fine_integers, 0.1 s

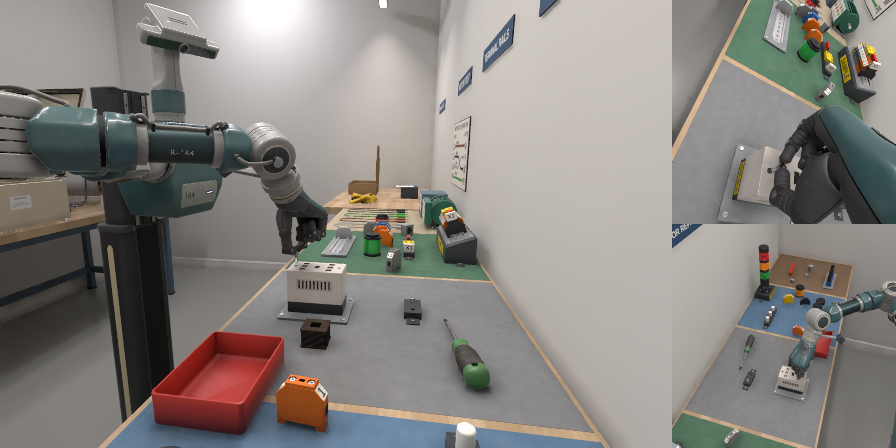R 434 -133 108, 2 0 -100, 12 99 1, 0, tips 17 34 107, 19 54 108, 6 44 67, -10 42 60, -22 40 54. Base. Camera 713 -770 302, -30 94 -19, 95 30 0
43405,-13290,10776,1915,31186,66,24,1696,3396,10685,1872,5449,10805,626,4390,6708,-957,4166,5972,-2167,4033,5422,0,0,0

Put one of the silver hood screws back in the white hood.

43361,-13241,10329,1916,31096,4,0,1705,3716,10545,1929,5085,10603,622,4359,6784,-959,4171,6003,-2151,4033,5456,3,11,2
